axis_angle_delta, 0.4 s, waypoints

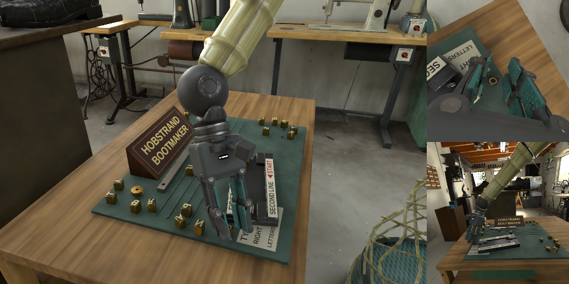R 648 367 57, -31 38 -87, 78 63 0, 29. Base. Camera 585 729 432, 22 -84 -50, -97 -25 0

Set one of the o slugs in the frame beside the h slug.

position: -0.1 0.0 -0.7; rotation: -0.05 -0.04 -1.00 0.4
base: 0.0 0.0 0.0
